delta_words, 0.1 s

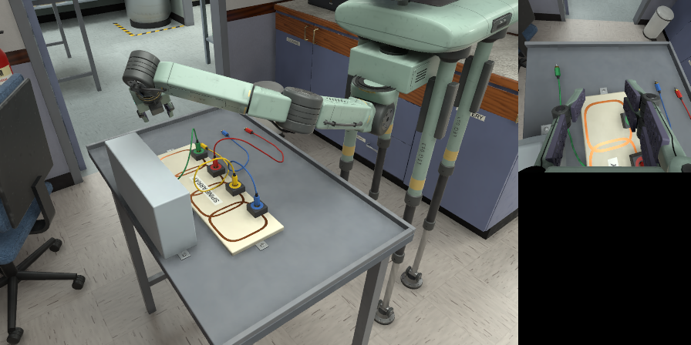R -293 513 1001, -13 75 65, 90 -20 40, 54. Base. Camera 1531, -1 59 81, 100 2 0

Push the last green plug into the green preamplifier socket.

R left 37 down 21 away 23 tipnear 10 ccw 2 tipleft 1 B500500500
